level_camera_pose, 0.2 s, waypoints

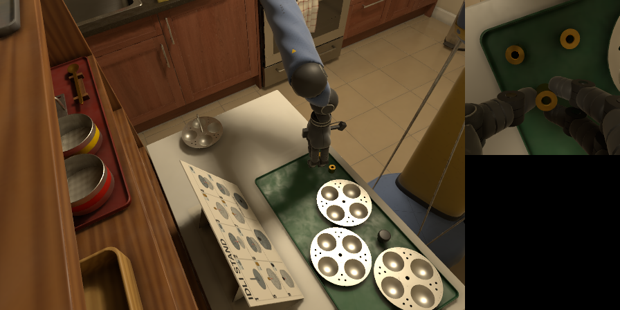R 188 849 621, 0 100 0, 9 0 -100, 8, tips 0 -16 176, 15 16 178, -15 12 177. Camera 912, -9 79 61, 99 11 0
R547712405500600500509500400008t500500500i500500500m500500500

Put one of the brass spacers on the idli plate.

R543711407500600500509500400000t500512495i500488495m500493497
